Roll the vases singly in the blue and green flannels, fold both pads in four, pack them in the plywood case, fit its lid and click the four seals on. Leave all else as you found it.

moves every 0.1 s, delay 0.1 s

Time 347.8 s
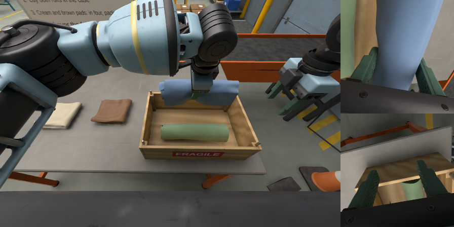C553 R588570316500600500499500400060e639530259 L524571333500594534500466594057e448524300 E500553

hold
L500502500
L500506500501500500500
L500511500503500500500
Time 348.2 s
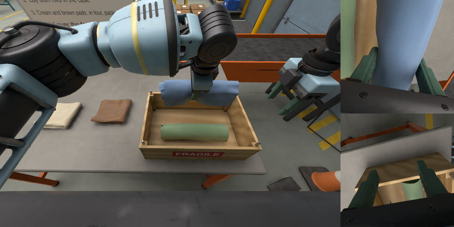C553 R588570316500600500499500400060e639530259 L524571333500594534500466594057e448525300 E500553

L500513501504500500500
L500514501503501500500
L500514501503500500500
L501515501503500500500
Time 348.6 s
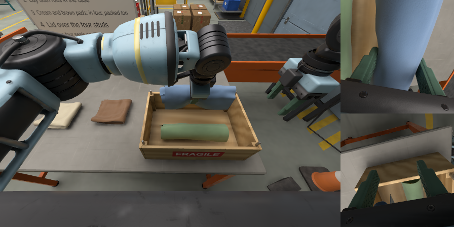C553 R588570316500600500499500400060e639530259 L523578334500592539501461592057e447528300 E500553

L501514501503500500500
L500514500504500500500
L500515500504500500500
L500515500e500504500
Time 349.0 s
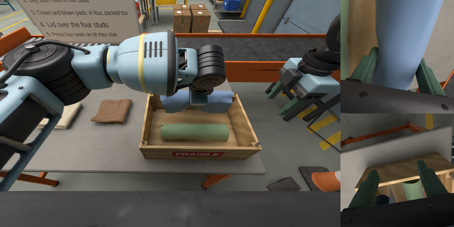C553 R588570316500600500499500400060e639530259 L524584334500590544501456590057e447531301 E500553

L501514500502500500500
L500514500
L500516500
L500515500501500500500
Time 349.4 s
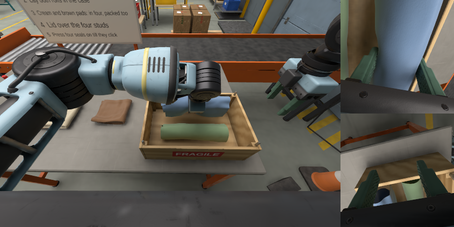C553 R588570316500600500499500400060e639530259 L524592334500589546501454589057e447534301 E500553

L500514499
L500514497498500500500
R500500500 L500514495496500500500
L500514493494500500500
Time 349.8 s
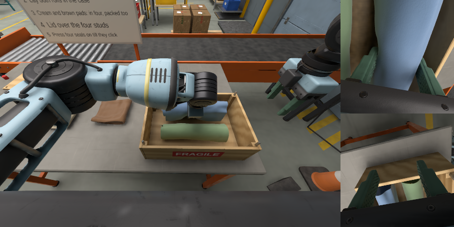C553 R588570316500600500499500400060e639530259 L524598334500589545501455589057e448538301 E500553

L500514492493500500500
L500511493492500500500
L499509494491500500500
L499506496492500500500
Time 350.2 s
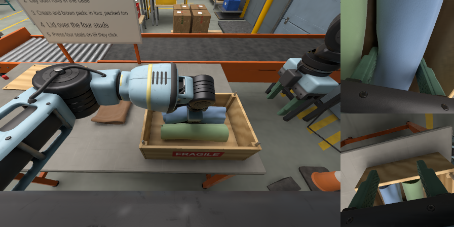C553 R588570316500600500499500400060e639530259 L524604330500594534501466594057e448542301 E500553

L500504497494500500500
hold
hold
hold
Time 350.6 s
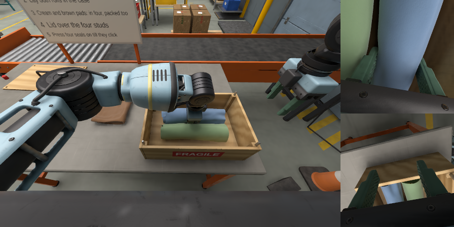C553 R588570316500600500499500400060e639530259 L524606329500596527501473596057e448544300 E500553

hold
L500500500499500500500
L500501500497500500500
L500502499495500500500
L500502499495500500500
L500502499496500500500
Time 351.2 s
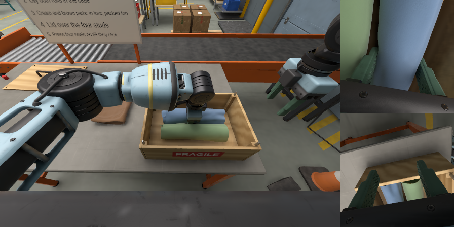C553 R588570316500600500499500400060e639530259 L524607329500598522501478598057e449545300 E500553

L500503499497500500500
L500504499498500500500e501499500
L500504499498500500500
L500498500500500500500
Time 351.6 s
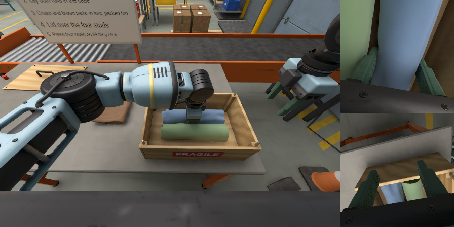C553 R588570316500600500499500400060e639530259 L524608329500598519501481598056e449545300 E500553

hold
L500499501501500500504
hold
L500499500500500500500
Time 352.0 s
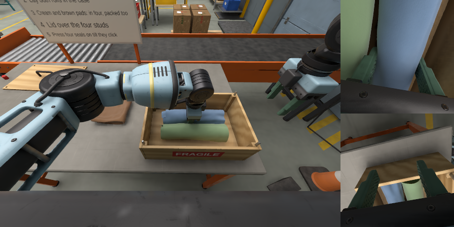C553 R588570316500600500499500400060e639530259 L524607329500598519501481598056e449545300 E500553

hold
L500501500499500500510
hold
hold
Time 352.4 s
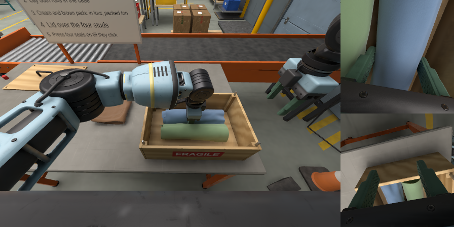C553 R588570316500600500499500400060e639530259 L524608329500598518501482598066e449545300 E500553

hold
L500500501500500500506
L500499501
L500496500500500500504
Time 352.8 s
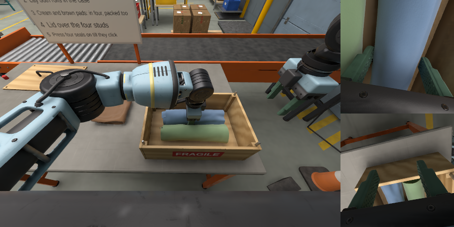C553 R588570316500600500499500400060e639530259 L524607329500598518501482598072e450545300 E500553

L500492500
L500488499
L500482497
R497500501500502500500 L498475496
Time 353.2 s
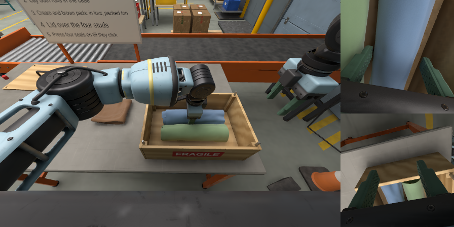C553 R588570316500600500499500400060e639530259 L524602329500598518501482598076e449543301 E500553

R491501502500505500500 L497467496499498500500
R482501505499509501497 L492462498497494500495
R474502507499513501500 L483460500495490499500
R470502508499515501500 L474463501493487499496
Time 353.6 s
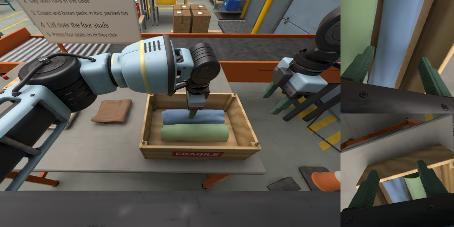C553 R582571317499600499488499401057e637530262 L521588328499599515495485599071e447537301 E500553

R468502509499516501500 L468471502492486499500
R468502509499517501500 L466479502493485499500
R469502508499516501500e483497520 L468489503495484500500
R468502508499516501500e481495520 L468496503497483500496e474497498
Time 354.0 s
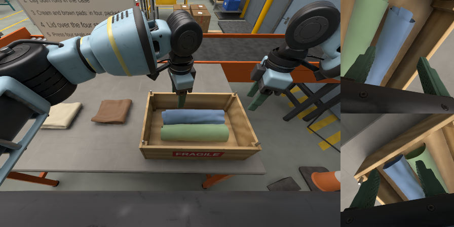C553 R566571321497600498462497408057e628529274 L506576328499600504470496595067e434532301 E500553

R468502509499517501500e480497520 L469499503499483499500
R469502509499517501497e481499518 L469498504499483499500
R469503508499516501500e479498518 L468500503498483500500
R469502509500516501500 L468499503499483500496
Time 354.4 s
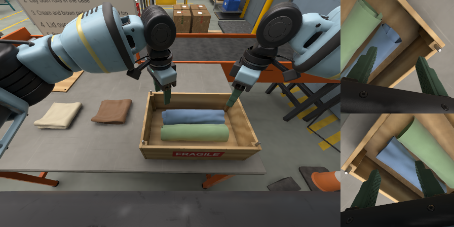C553 R552573325495600497440494421054e619528282 L492576330499600502446498584063e422532299 E500553

R468502509499516501500 L468499503499483499500
R468503508499516501500 L467500503498483499500
R469502509499516502500 L468499503499483500500
R469503509499517502497 L468500502499483500496
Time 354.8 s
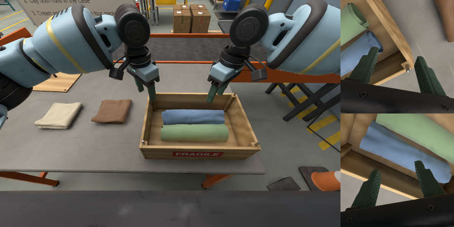C553 R540574328493600497424493435054e611528288 L479576331500600500428500569059e413533297 E500553

R469503509499517501500 L468501502500483501500
R468502509500516501500e475496512 L467503503500483502500
R468502509500516501500 L468506503501484503500e480497490
R468502509499517501500 L467509502501484504497e481499490
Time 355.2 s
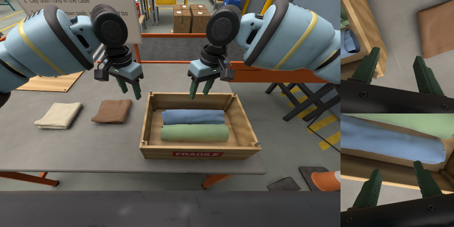C553 R526575332490599498410490457051e600528294 L465576332498600500412498548055e403534292 E500553

R469502509499516501500 L467512501501483504500e482503490
R469502508499516501497 L467516501501483504500
R468502509499516501500 L467517502501484504500
R470502508500515501500 L469517501501485504497
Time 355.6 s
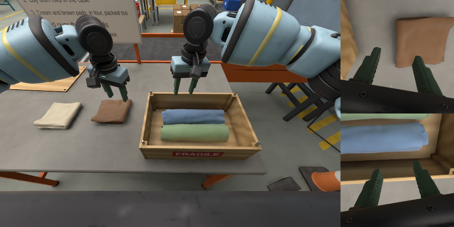C553 R512575336488599499403488481048e588527298 L450582333492600500403492525052e394535288 E500553

R475502507500513501500 L474516501501487504500
R481501506500511501500 L480513501501489503500
R486501505500508501500 L485510501501492502500
R491501503500505501500 L490506500501495501500
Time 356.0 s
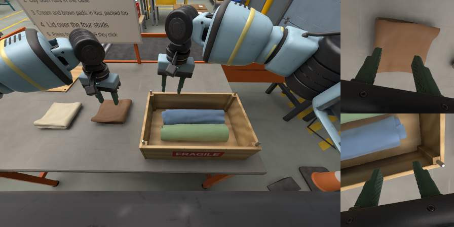C553 R502576339487599500401487500048e577528300 L440588333487599500401487506049e389538284 E500553

hold
hold
hold
hold
